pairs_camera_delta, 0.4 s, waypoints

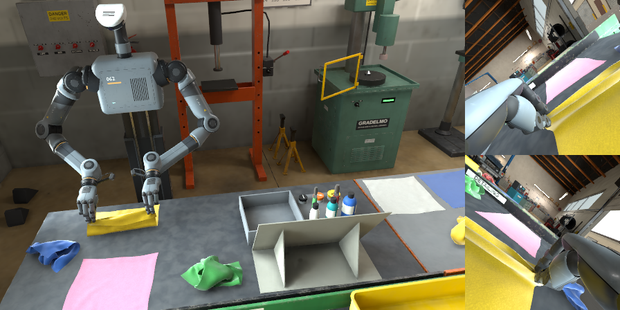R -571 259 1374, 8 99 8, 10 7 -99, 0, tips 16 35 124, 24 50 125, 6 50 125, -14 43 56. L -342 230 1400, 9 99 8, -10 -7 99, 0, tips 17 -36 125, 24 -50 125, 6 -49 125, -14 -43 56. Base. Camera 1782, -4 -87 -50

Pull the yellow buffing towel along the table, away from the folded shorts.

R: position x=-3 y=+5 z=+39 rotation rx=-7.5 ry=+0.9 rz=-0.9 thumb thumb_x=+5 thumb_y=+31 thumb_z=-13 index index_x=-1 index_y=-15 index_z=-6 middle middle_x=+0 middle_y=-12 middle_z=-7 ring ring_x=+0 ring_y=+0 ring_z=+0 | L: position x=-3 y=+5 z=+38 rotation rx=-7.8 ry=+0.5 rz=-0.5 thumb thumb_x=+4 thumb_y=-31 thumb_z=-13 index index_x=-1 index_y=+15 index_z=-6 middle middle_x=+0 middle_y=+12 middle_z=-7 ring ring_x=+0 ring_y=+0 ring_z=+0 | base forward=+0 left=+0 turn_left=+0.0
